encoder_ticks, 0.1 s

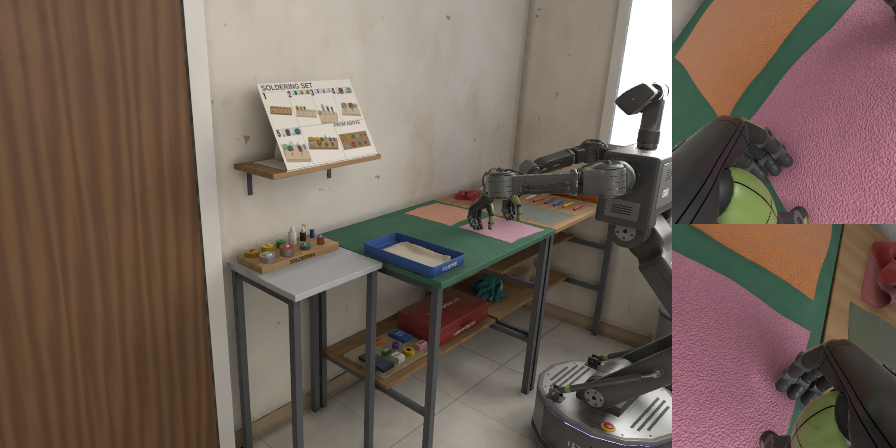R joints 88 25 -101 90 -113 75 -98, 523 -79 27, -27 4 -96, 94 -19 -28, 40, tips 15 20 124, 21 74 125, 4 74 126, -12 75 121, -27 77 109. L joints 82 34 -93 91 66 -69 49, 530 119 26, -26 7 -96, -94 21 27, 40, tips 15 -20 124, 21 -75 125, 4 -74 125, -13 -75 122, -27 -77 109. Torso joints 363. Base. Camera -625 1938 711, 71 -63 -31, -66 -75 0
3045,2331,901,3072,757,2899,930,40,15,20,124,21,74,125,4,74,126,-12,75,121,-27,77,109,2981,2431,992,3085,2802,1268,2611,40,15,-20,124,21,-75,125,4,-74,125,-13,-75,122,-27,-77,109,363,0,0,2048

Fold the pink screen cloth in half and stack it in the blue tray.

3040,2330,898,3069,752,2895,932,39,15,20,125,21,74,126,4,74,125,-12,75,121,-27,77,109,2977,2430,991,3083,2798,1272,2612,40,15,-20,124,21,-75,125,4,-73,125,-13,-74,122,-27,-78,109,363,0,0,2048
